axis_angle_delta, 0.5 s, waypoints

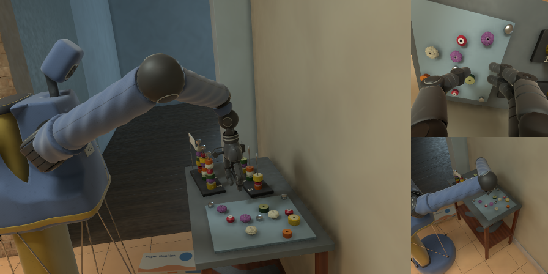R 727 -158 141, 5 0 -100, -16 99 -1, 37, tips 0 -31 177, 15 29 178, -15 29 178. Base. Camera 556 -1371 736, 5 95 -31, 99 -8 -9

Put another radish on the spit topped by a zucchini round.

position: -4.4 -7.3 -5.1; rotation: -0.20 0.98 0.03 2.8; gripper: 3.8; thumb: 0.0 -0.1 0.0; index: 0.0 0.1 0.1; middle: 0.0 0.1 0.1
base: 0.0 0.0 0.0
